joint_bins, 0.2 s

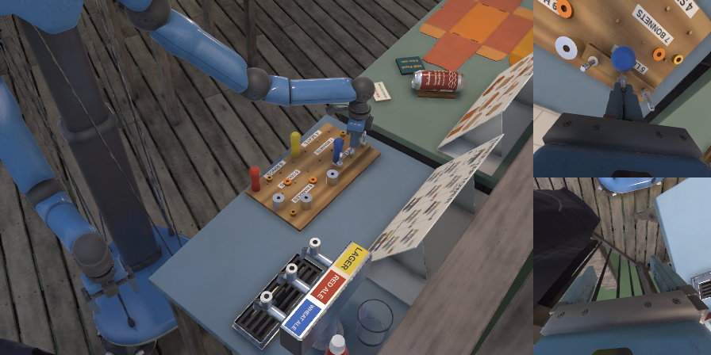R joints -7 9 104 0 -113 7, 478 -165 150, 0 0 -100, 0 100 0, 94. L joints 60 38 51 0 -89 -22, 364 708 107, 0 0 -100, -62 79 0, 8. Torso joints 833. Base. Camera 1244 -154 1341, -56 33 -76, 54 84 -4

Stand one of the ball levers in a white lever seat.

128 128 128 128 128 128 255 127 126 145 128 113 129 13 128 128 128 128
